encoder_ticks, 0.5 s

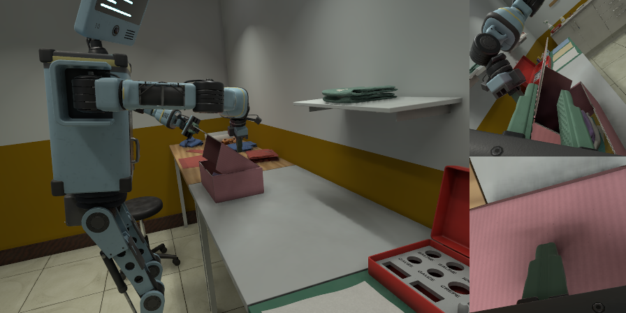R joints 91 14 -95 75 92 -66 62, 509 13 186, 4 29 -96, -2 -96 -29, 0. L joints 65 74 -88 105 1 57 6, 356 222 273, 4 -100 0, -60 -2 -80, 24. Torso joints 515. Base. Camera 148 -1209 466, 26 94 -24, 95 -29 -10
3081,2204,964,2902,3090,1300,2748,0,2790,2890,1050,3247,2054,2696,2115,24,515,0,0,2048

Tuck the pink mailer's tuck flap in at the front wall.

3081,2203,964,2902,3090,1300,2749,2,2805,2879,1054,3284,2048,2650,2167,20,515,0,0,2048
